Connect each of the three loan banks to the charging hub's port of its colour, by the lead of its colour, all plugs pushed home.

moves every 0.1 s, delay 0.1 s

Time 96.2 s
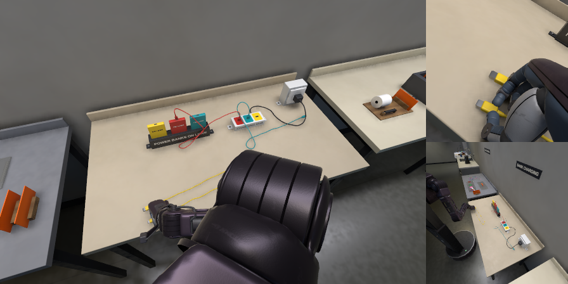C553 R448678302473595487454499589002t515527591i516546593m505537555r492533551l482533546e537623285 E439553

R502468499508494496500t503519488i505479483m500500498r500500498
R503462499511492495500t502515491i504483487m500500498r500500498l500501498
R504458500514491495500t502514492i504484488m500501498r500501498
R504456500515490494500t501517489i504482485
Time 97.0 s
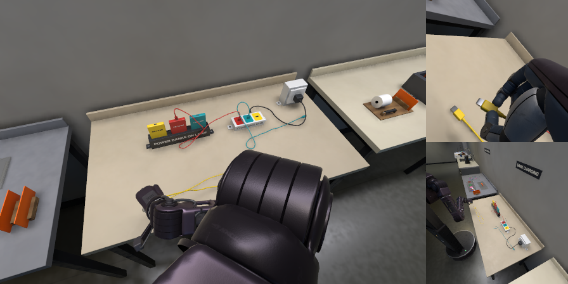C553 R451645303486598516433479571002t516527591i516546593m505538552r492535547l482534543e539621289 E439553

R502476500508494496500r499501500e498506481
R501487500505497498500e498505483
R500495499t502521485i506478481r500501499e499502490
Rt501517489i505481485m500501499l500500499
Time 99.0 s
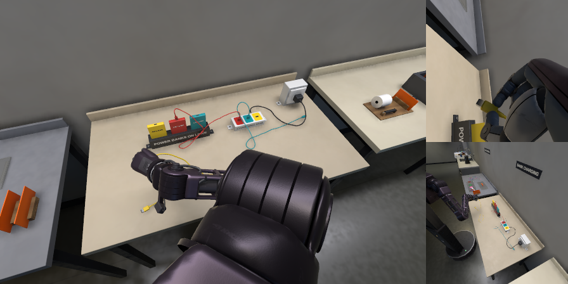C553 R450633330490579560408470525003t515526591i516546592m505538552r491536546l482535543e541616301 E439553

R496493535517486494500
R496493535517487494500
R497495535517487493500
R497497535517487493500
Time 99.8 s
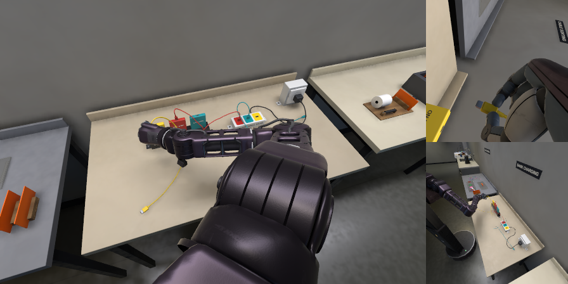C553 R447630361475548584403488479003t514526591i516546593m505538552r491536546l482535543e545597322 E439553

R497511533513490495500
R497511531512491495500
R497509526511492496500
R498506518508494497500
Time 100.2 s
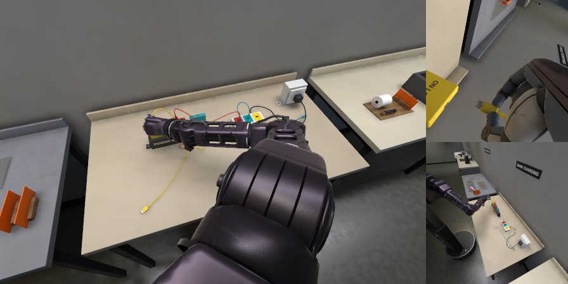C553 R445634375466534588407500464003t514526591i516546593m505538552r491536546l482535543e542597324 E439553

R499504511505496498500
hold
hold
hold
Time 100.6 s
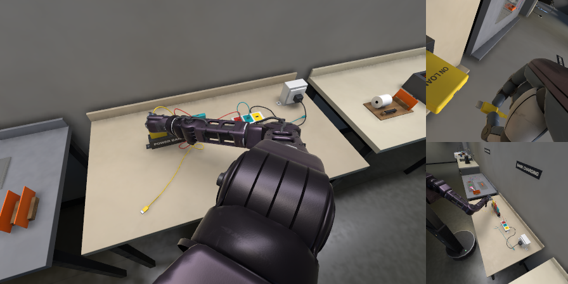C553 R445636379463529588409504460003t514526591i516546593m505538552r491536546l482535543e539598324 E439553

R500500499
hold
R498501501499501501500
R495503503498501502500
R492507507497501503500
R490509509497501505500
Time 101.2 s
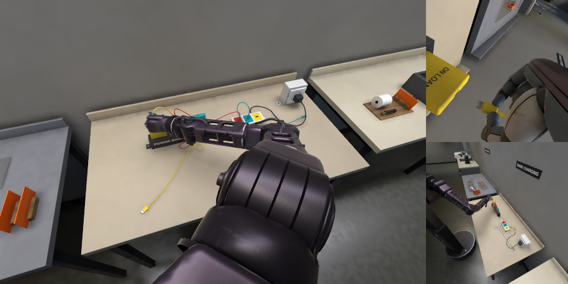C553 R444637380463530588408501461003t514526591i516546593m505538552r491536546l482535543e536601323 E439553

R491510507497501504500
R494510504497501503500
R497507502
R499505500
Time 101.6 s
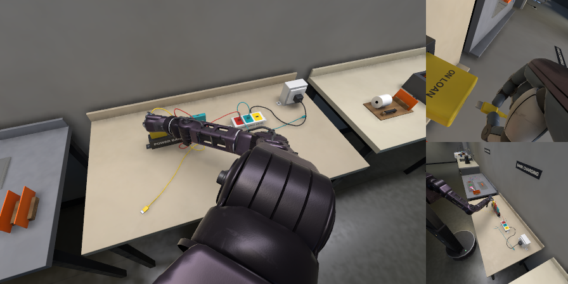C553 R441640383462532587408495462003t514526591i516546593m505538552r491536546l482535543e532605320 E439553

hold
hold
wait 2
R500499498t502512494i503486490
hold
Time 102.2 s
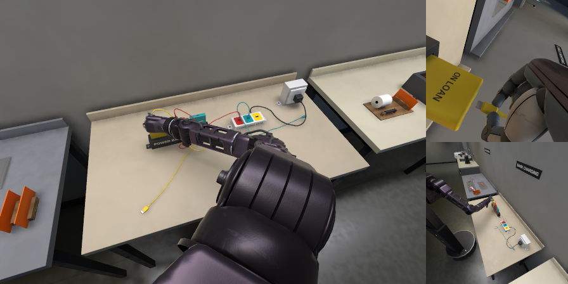C553 R441642383462532587408495462003t514526591i516546593m505538552r491536546l482535543e531606319 E439553

R501499499
hold
R500499499
hold
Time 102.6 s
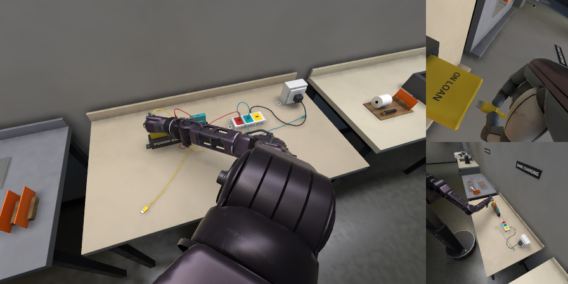C553 R441642383462532587408495462003t515526591i516546593m505538552r491536546l482535543e531606319 E439553

hold
R500500499
R500501499
R500502499
R499503499
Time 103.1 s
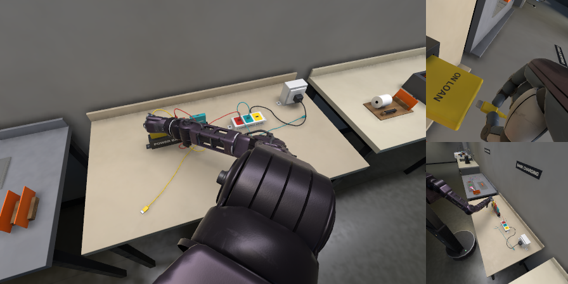C553 R441642383462532587408495462003t515526591i516546593m505538552r491536546l482535543e531606319 E439553

R499503499
R499503499
R500503499
Rt503515492i504484487
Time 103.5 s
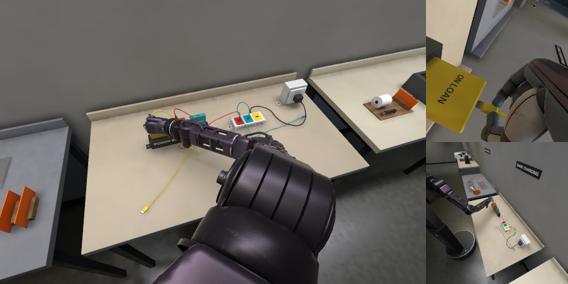C553 R441643383462532587408494462003t514526591i516546593m505538552r491536546l482535543e530607319 E439553

Rt503517490i504482485
Rt503520488i505480482
Rt504522486i506478480
Rt504524484i506477477
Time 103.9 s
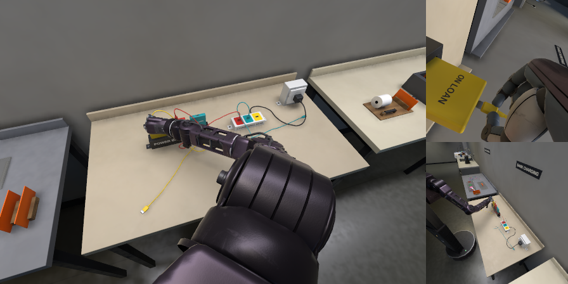C553 R441643383462532587408494462003t514526591i516546593m505538552r491536546l482535543e530607319 E439553

Rt505525483i507476476
R500503500
R501503500
hold
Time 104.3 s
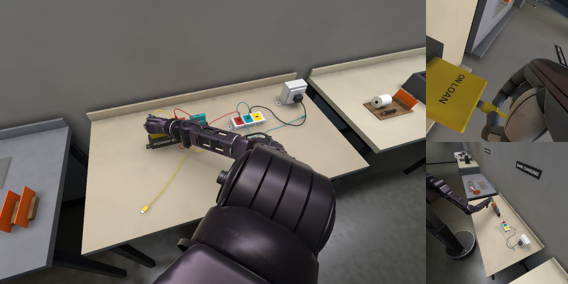C553 R441643384462532587408494462002t515527591i515546593m505538552r491536546l482535543e530608319 E439553

R501504500
hold
hold
hold
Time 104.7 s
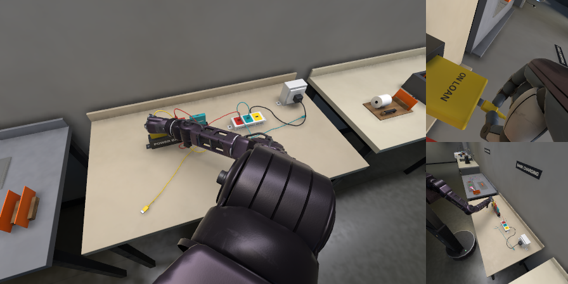C553 R441643384462532587408494462002t516527591i515546593m505538552r491536546l482535543e530608319 E439553

hold
R500505499
R500506499
R500507499
hold
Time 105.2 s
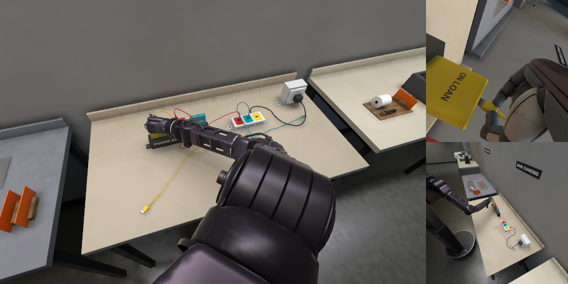C553 R441644384462532587408494462002t516527591i515546593m505538552r491536546l482535543e530608318 E439553

R500506500
hold
hold
R499507499
